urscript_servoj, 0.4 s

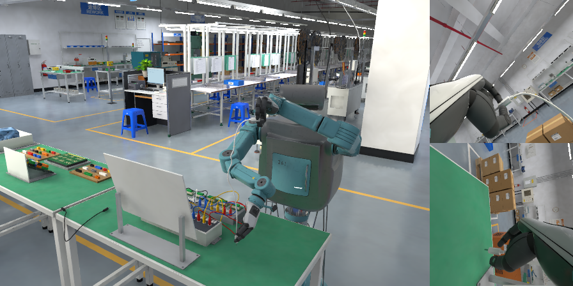R joints 81 0 -86 68 21 -78 36, 631 2 115, 30 -49 -82, 89 46 4, 14, tips 15 26 125, 15 67 126, 6 43 74. L joints 118 13 -75 88 16 -95 70, 630 69 575, 79 21 -57, -56 -15 -82, 0, tips 18 -35 105, 19 -56 107, 6 -45 62. Torso joints 290. Base. Camera 1626 588 832, -79 -55 -28, -57 82 1
servoj([1.4062, -0.0068, -1.4991, 1.1890, 0.3738, -1.3633, 0.6367]) # right
rq_move(218) # right
set_thumb([0.015, 0.026, 0.125]) # right
set_index([0.015, 0.067, 0.126]) # right
set_middle([0.006, 0.043, 0.074]) # right
servoj([2.0671, 0.2204, -1.3078, 1.5323, 0.2869, -1.6640, 1.2292]) # left
rq_move(254) # left
set_thumb([0.018, -0.035, 0.105]) # left
set_index([0.019, -0.056, 0.107]) # left
set_middle([0.006, -0.045, 0.062]) # left
set_torso([0.290])
set_base([0.000, 0.000, 0.0000])

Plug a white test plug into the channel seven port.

servoj([1.4068, -0.0091, -1.4985, 1.1922, 0.3737, -1.3684, 0.6380]) # right
rq_move(244) # right
set_thumb([0.015, 0.033, 0.125]) # right
set_index([0.015, 0.061, 0.126]) # right
rq_move(255) # left
set_thumb([0.020, -0.050, 0.099]) # left
set_index([0.023, -0.039, 0.094]) # left
set_middle([0.006, -0.045, 0.063]) # left
